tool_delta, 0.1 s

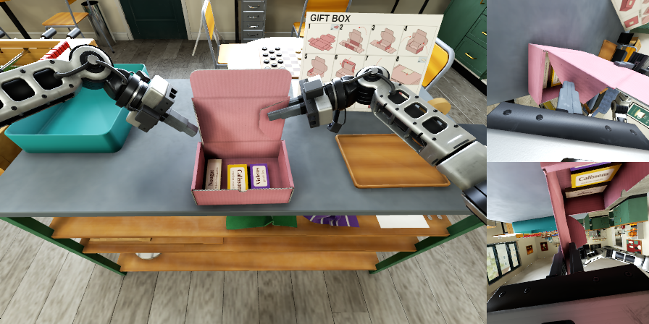R 70 326 406, -94 34 0, 3 8 -100, 8. L -120 342 365, 70 71 1, 71 -70 0, 0. Base. Head 0 52. Camera 1346, 0 78 62, 100 0 0

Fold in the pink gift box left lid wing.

R503515501509501483492 L487493508500499500500 B500500500
